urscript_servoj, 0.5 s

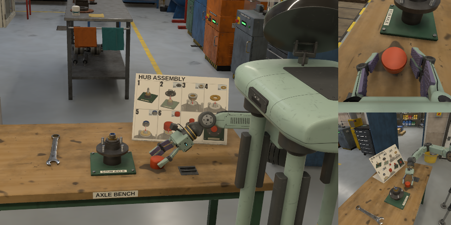R joints 44 83 -96 123 104 -40 151, 577 320 31, -11 79 -61, 99 14 0, 73. Torso joints 621. Base. Camera -1010 632 864, 91 -20 -37, -19 -98 5
servoj([0.7619, 1.4509, -1.6705, 2.1533, 1.8082, -0.7012, 2.6380])
rq_move(100)
set_torso([0.621])
set_base([0.000, 0.000, 0.0000])

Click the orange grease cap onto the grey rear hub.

servoj([0.7600, 1.4614, -1.6729, 2.1544, 1.8146, -0.6949, 2.6381])
rq_move(160)
set_torso([0.619])
set_base([0.000, 0.000, 0.0001])
